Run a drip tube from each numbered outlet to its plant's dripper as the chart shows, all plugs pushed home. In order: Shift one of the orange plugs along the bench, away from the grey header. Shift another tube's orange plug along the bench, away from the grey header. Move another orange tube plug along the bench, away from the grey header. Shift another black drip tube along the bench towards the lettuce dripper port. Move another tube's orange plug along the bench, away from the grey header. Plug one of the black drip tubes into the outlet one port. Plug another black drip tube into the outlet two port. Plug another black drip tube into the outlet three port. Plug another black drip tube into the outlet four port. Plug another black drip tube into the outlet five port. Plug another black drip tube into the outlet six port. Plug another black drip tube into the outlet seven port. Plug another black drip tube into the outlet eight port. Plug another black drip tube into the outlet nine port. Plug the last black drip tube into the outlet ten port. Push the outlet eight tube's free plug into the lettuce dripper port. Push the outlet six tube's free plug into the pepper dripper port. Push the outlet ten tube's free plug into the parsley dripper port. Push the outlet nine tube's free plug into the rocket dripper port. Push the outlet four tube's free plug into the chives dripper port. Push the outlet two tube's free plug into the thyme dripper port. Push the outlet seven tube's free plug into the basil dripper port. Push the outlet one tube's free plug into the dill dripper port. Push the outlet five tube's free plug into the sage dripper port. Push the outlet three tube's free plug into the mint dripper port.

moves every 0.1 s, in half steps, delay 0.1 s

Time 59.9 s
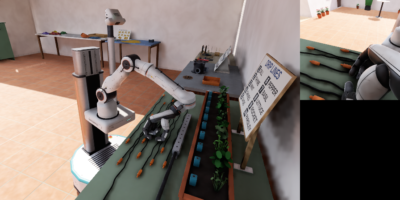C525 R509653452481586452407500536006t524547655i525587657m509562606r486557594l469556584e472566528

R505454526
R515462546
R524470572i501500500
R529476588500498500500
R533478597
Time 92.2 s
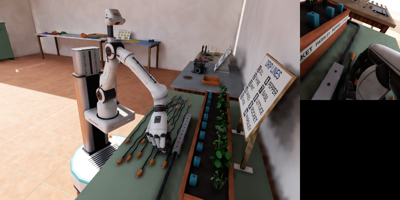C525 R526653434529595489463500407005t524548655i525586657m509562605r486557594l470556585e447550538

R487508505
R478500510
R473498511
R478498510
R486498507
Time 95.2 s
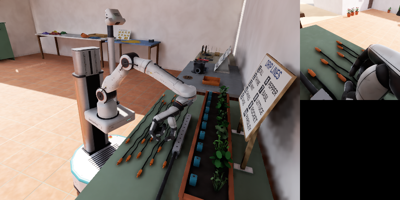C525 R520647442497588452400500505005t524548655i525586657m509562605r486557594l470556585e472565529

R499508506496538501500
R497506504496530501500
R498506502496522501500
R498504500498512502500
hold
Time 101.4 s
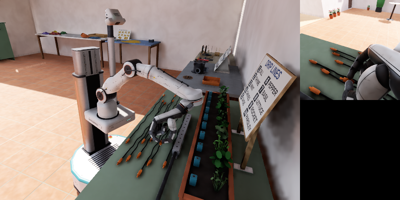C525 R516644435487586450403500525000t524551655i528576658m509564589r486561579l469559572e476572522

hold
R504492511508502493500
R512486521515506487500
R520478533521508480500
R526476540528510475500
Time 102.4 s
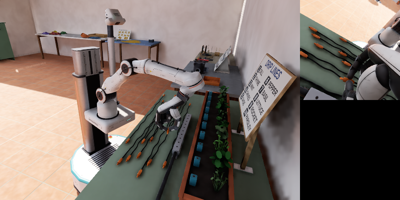C525 R530634454517597485411522541000t524551655i528576658m509564589r486561579l469559572e471569520

R532472554532508466500
R535472556532508466500
R537474559531510468500
R538478563533512470500
R538480561534514472500
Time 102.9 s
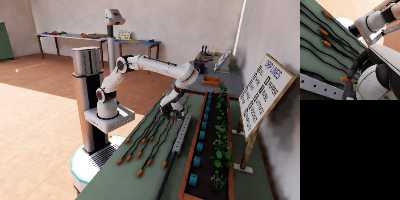C525 R541627471544589509424532557000t524551655i528576658m509564589r486561579l469559572e465565521

R538482561536516475500
R538486561535520477500
R536490561535522479500
R533492556535524481500
R530494551535526481500
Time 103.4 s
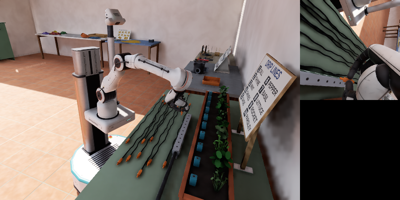C525 R552623487562575523440525576000t524551655i528576658m509564589r486561579l469559572e462563521

R530496551535526481500
R528498551534526483500
R529500549532528482500
R527500548529530479500
R527500548527530477500
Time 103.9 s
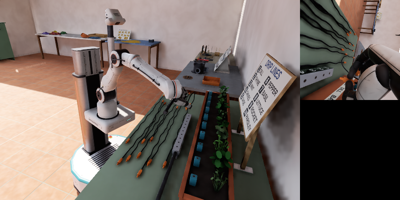C525 R562622500578556526465506593000t524551655i528576658m509564589r486561579l469559572e457558525

R523500546525528477500
R519504539521524480500
R511520525513516486500
R503532513506508493500
R497524504
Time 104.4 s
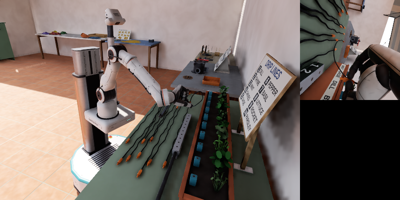C525 R569624509590539517485493599000t524551655i528576658m509564589r486561579l469559572e451553532

hold
R498500502
hold
hold
hold
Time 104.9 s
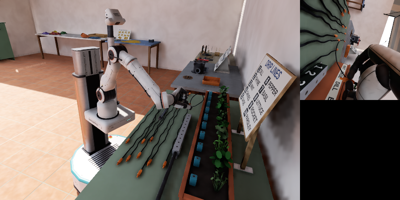C525 R569626510591538516485493599000t524551655i528576658m509564589r486561579l469559572e452554531

hold
hold
hold
hold
R498508500
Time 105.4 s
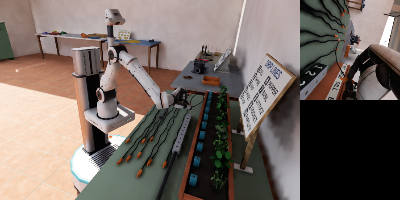C525 R569626510591539516485493599000t524551655i528576658m509564589r486561579l469559572e452554531

R500518500
R500524500502500498500
R500524500
R500524500500502498500
R502524502
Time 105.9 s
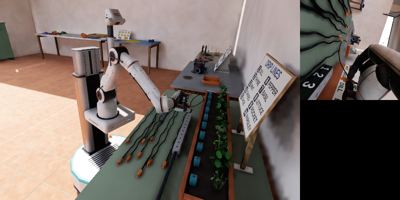C525 R569631509591538517485492599000t524551655i528576658m509564589r486561579l469559572e454555529

R500522502500500498500
R500520500
R498512500
hold
hold
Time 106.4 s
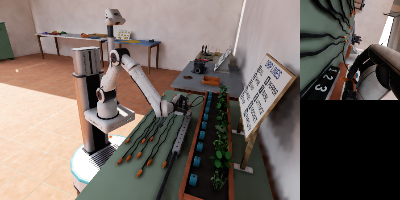C525 R570637509592537517485492599000t524551655i528576658m509564589r486561579l469559572e456557527

hold
R498502500
R498506500498500498500
R498506500
R498506502
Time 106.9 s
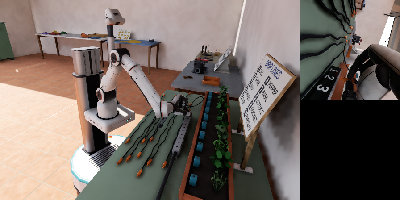C525 R570638509592536516485492599000t524551655i528576658m509564589r486561579l469559572e456557527

R498506502
R498504502
Rt502511495i501489494
Rt502512494i501488493
Rt502513494
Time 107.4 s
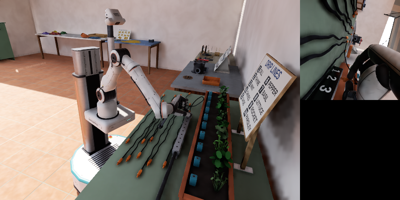C525 R570639509592536516485493599000t523551655i527576658m509564589r486561579l469559572e456557527

R498500502t503511495i502489494
R498500502
R500504502500508500500t503515493i503486492
R500508502500512500500t503517492i503484490
R498512502500496500500
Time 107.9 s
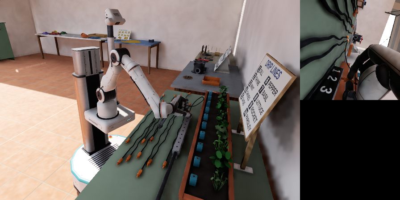C525 R570639509592536513489492599000t523551655i528576658m509564589r486561579l469559572e456557527

R499512496500478500500
R499514494500472500500
R499514494500476500500
R500514498500496500500
R502516502500518500500
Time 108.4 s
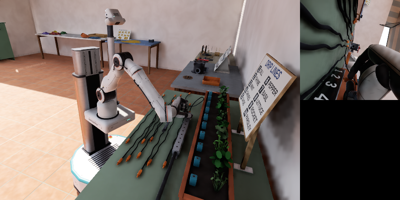C525 R570641509589536528473493596000t522552655i526576658m509564589r486561579l469559572e461562522

R501516506500530500500
R501516506500528500500
R500516502500506500500
R498516500500484502500
R498512500
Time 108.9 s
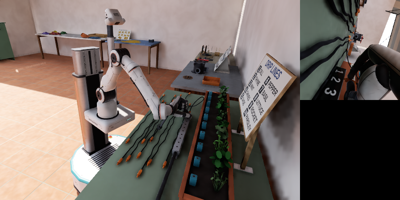C525 R570641509592535515487492599000t520552655i526576658m509564589r486561579l469559572e456557527

R498506502500500500500
hold
R498506502500502500500
hold
hold
R498502502t503508497i502491496
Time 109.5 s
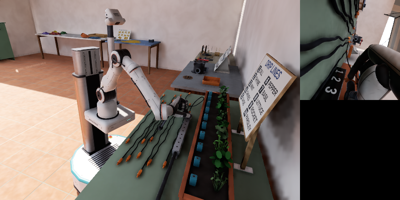C525 R570641509592536516485492599000t520552655i526576658m509564589r486561579l469559572e457558526

R500498502t500501500i500499500
R502494500498500502500t500499500i500501500
R504488501495500505500t500498500i499502500
R506482501493500505500t500497500i500502500
R504478499493500505500t500497500i500503500
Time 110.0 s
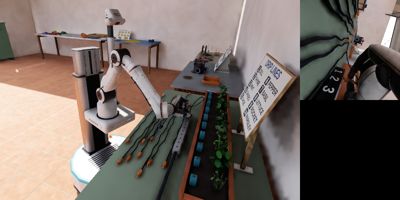C525 R570640509591539516485494599000t520550655i526578658m509564589r486561579l469559572e457558527

R504480499495500505500t501494500i499509499m500498504r500498505l501498504
R502482500494500507500t503496500i499509498m500499508l500498505
R502484500494500507500t503499500i499505499m500501510r500496506l501498508
R502482500495500505500t503503500i500499500m500500509r500498507l501498506
Ri500498500m500500503r500499506l500500504
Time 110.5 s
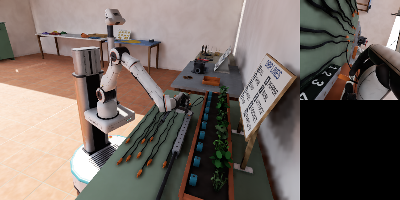C525 R572636509588545513486499599008t523545655i525587657m509563600r486557587l470556580e455555530

Rt501503500m499500503r500500506l500500502
R498498500m499500503r500500503l500500503
Rr500500503
Rt500502500i500497500m500499504l501499502
Rt500504500i501495500
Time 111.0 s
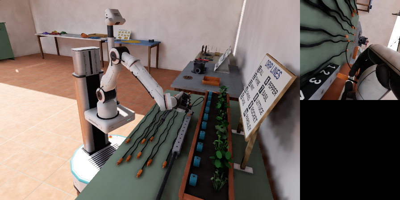C525 R572635509588545513486500599004t524548655i525586657m508562603r486557593l469556584e455555530

Rt500504500i501494500m500500502
Rt500504500i501494500
Rt500504500i500494500
Ri500494500
Rt500504499i500494499
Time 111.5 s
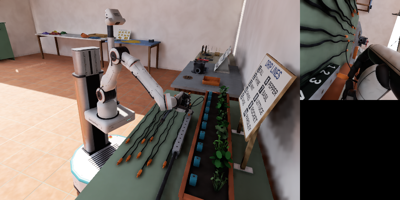C525 R572635509588545513486499599000t524554655i526578658m509562606r486557594l470555584e455555530

Rt500505499i500499499
Rt500506499
Rt501504497i501495497m500500499
Rt501508495i502488494m500500496r500501497l500501497
Rt502513492i503483491m500499495r500500496l501500496
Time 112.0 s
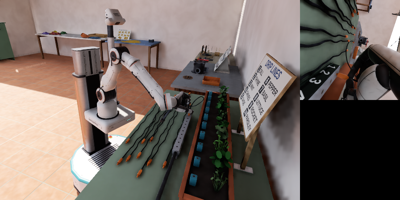C525 R572635509588545513486499599000t524555655i526577657m509562604r486557593l470556584e455555530

Rt502515492i503484491m500500495r500500496l501501496
Rm500500495r500500496l501501496
Rm500500495r500500496
Rm500500496r500501496l500501497
Rm500500496r500501496l500501497
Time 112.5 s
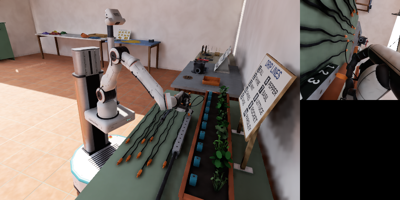C525 R572635509588545513486499599000t526556654i533575657m509561597r486557587l470557578e455555530

Rm500500496r499501496l500501497
Ri496487492m500500496r499501496l500501497
Rm500501496r499501497l500501497
Rr500501497
Rm500502498r500502498l500501498
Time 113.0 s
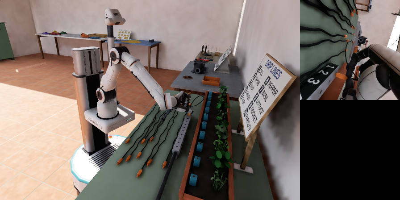C525 R572635509588545513486499599000t526556654i533575657m509562590r486558581l469559573e455555530

hold
Rr500502499
hold
hold
hold
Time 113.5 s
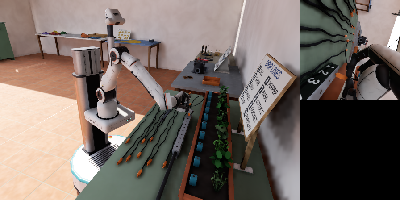C525 R572635509588545513486499599000t526556654i533575657m509564589r486561579l469560572e455555530

hold
R496506499498506500500
R496510499498510500500
R496512499498496500500
R496514497500478502500
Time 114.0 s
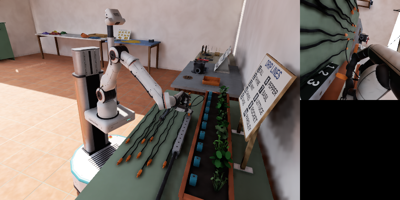C525 R572635509589545510489500599000t526556654i533574656m509564589r486561579l469560572e454554532

R495516493500472502500
R495516493500476500500
R497514495500496500500
R500510500498518500500
R500510502498530502500
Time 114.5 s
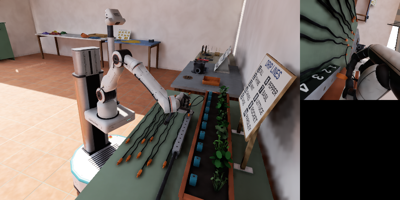C525 R572636509587545521477499597000t526556654i533575656m509564589r486561579l469560572e459559526

R498510502498528502500
R496510499498506500500
R495510495500484500500
R495506493500486500500
R495502495500500500500
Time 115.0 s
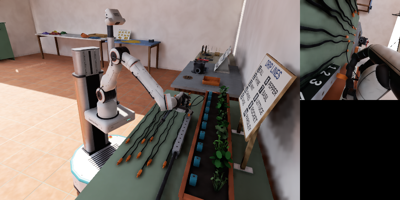C525 R572636510588545515484499599000t525556654i533575656m509564589r486561579l469560572e455555530

hold
R496502497
hold
hold
Rt501512494i496488493m500500501r499500501l501499501
Rt500504497i494497497m500499507r500499502l501498505
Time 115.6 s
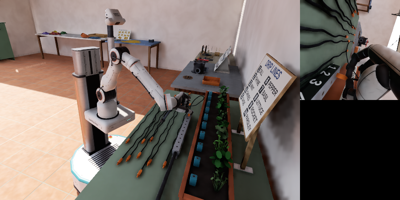C525 R572636509588545513485499599000t525556654i533575656m509564589r486561580l469559572e455555530

Rt499495500i493507500m500498512r500498508l501497509
Rt500492501i495510500m500501511r500497512l501498507
Rt500492501i497510500m500500509l500499504
Rm500499505r500499506l500500502
Rt500498500i499501500m500499503l500500502
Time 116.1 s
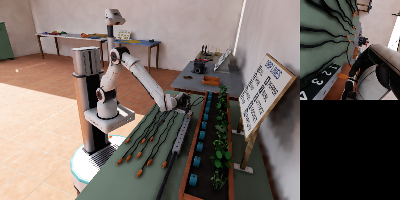C525 R572636509588545513485499599005t524548655i525586656m509563603r486557592l469556581e455556530

Ri500499500l501500502
R486494499r500500501l501500502
R468488495t500501500
R456478495l500499502
R456464495
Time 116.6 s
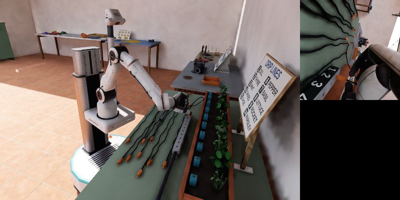C525 R566634508588545513485500599005t524548655i525586657m509562605r486557594l470556584e452553531

R458456485495494503500
R460456467489482512500
R463468453486472520500l501500500
R466484446481468523500
R469492441477466522500
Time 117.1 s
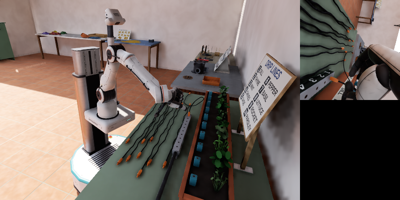C525 R555626500580556522468508594004t524548655i525586657m509562605r486557594l470555585e451554529

R469494441476466519500
R467496442474468519500
R467496442472468519500
R466496440470468516500
R464498437470470516500
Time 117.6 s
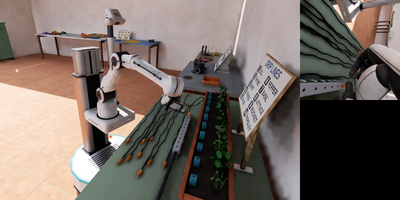C525 R545626484561574527439523576004t524548655i525586657m509562605r486557594l470555585e459562520

R463500433468472518500
R460502428465476519500
R456508426465482523500
R455512423464486527500
R457516424463492529500
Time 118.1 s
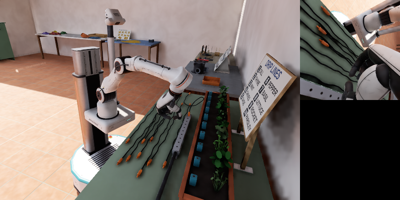C525 R534628465544589515422529555004t524548655i525586657m509562605r486557594l470555585e463567517

R456520426465496532500
R458522428464500533500
R459524430466504536500
R463524433468506536500
R462528435468506538500
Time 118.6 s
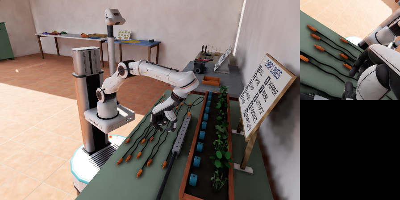C525 R521634444516598487413520546004t524548655i525586657m509562605r486557594l470555585e469572514

R464528437468504536500
R464528437468502536500
R466530440468502534500
R467534442471500533500
R474536456479500524500
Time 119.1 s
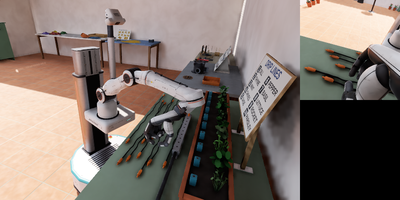C525 R510642425484590461411504545004t524548655i525586657m509562605r486557594l470555585e476582510

R485540474
R492532490495500503500
hold
hold
R500496500
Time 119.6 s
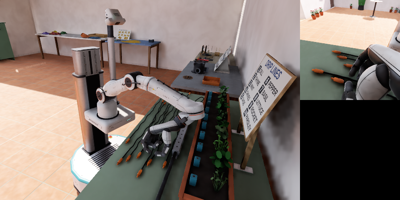C525 R507649420477586454411500545004t524548655i525586657m509562605r486557594l470555585e478587508

hold
hold
R490504488
R485510474
R480514469
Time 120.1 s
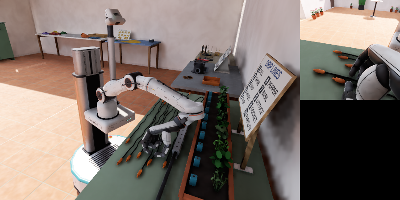C525 R506650418477586454411500545004t524548655i525586657m509562605r486557594l470555585e478588507

R481512472
R486512479498500500500
R494514491
R498516498
R498514502
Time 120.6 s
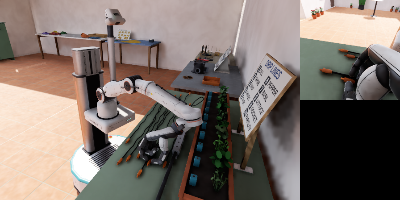C525 R503654412477586454411500545004t524548655i525586656m509562605r486557594l470555585e478592504

R498510502
hold
R500508500i499501502
Ri499501503
hold
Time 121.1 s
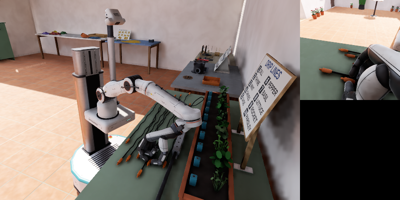C525 R503655412477585454411500545004t524548655i525585655m509562605r486557594l470555585e478592504

Rt500504500i499502502
Rt500505500
hold
Rt500504500
Rt500503500
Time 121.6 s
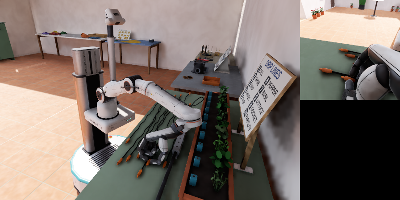C525 R503655412477585454411500545000t524553655i525586655m509562605r486557594l470555585e478592504

Rt500503500
Rt500503500
Rt500503500
Rt500503500
Rt500501498i500499500r500500499
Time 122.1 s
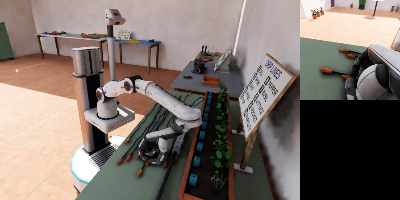C525 R503655412477585454411500545000t524557655i525585655m509562605r486557594l470555585e478592504

Rt501506496i501494499m500500496r500500496l500501497
Rt502510494i502491497l501500496
R500504502m500500495r500500496l501501496
R500498500i501491497m500500495r500500496l501501496
R500488500r500500496
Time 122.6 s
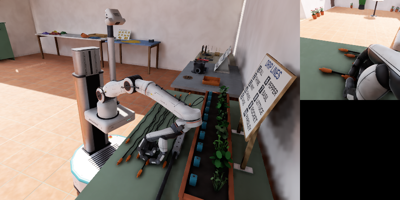C525 R503655412477586454411500545000t525558654i526585655m509562600r486557590l470556580e478592504

R498478500m500500496r500501496l500501497
R498468500t500507496i501493497m500500496r500501496l500501497
R498464502t500504498i501496499m500500496r500501496l500501497
R498464502t500503498i500497499m500500496r499501496l500501497
R500472502m500500496r499501497l500501497
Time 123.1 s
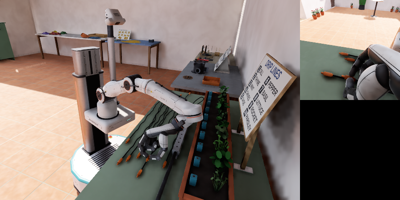C525 R503648412477586454411500545000t525558654i526584656m509562593r486558583l470558575e477591504

R500480500t501504498i501496498m500501497r499501497
Rm500502498r500502498l500501498
R498498502t500503499i500497499
Rt500504498i500497499m500501499r500502499
R498498502
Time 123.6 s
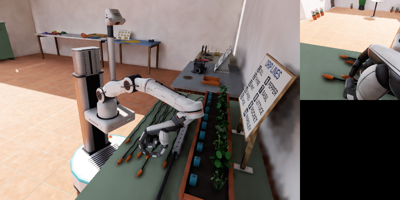C525 R503645412477586454411500545000t525558654i525584656m509564589r486560580l469560572e477591504

hold
hold
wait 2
R507492516506500491500
R520482533514502482500
R529472547520502473500i501496498
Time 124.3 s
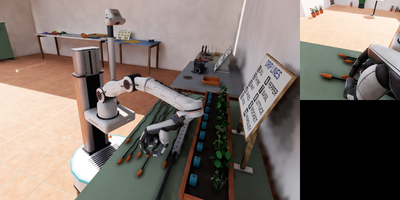C525 R505644414480588457411502545000t524558654i525584656m509564589r486561579l469560572e477590505

R535472556523500466500t501505498i501495498
R540468563526498463500t501507497i501494497
R541468566528498463500t501508496i501493497
R543468566529496461500t501509495i501492496
R541468566529496461500t501510495i502490496
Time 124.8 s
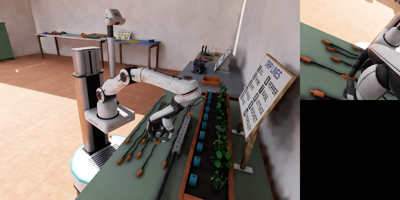C525 R517637431510597478414519547000t525558654i525584656m509564589r486561579l469560572e472580508

R545468571530496461500
R548470573532496462500
R551472578534500464500
R553476580536504467500
R555480581535510470500
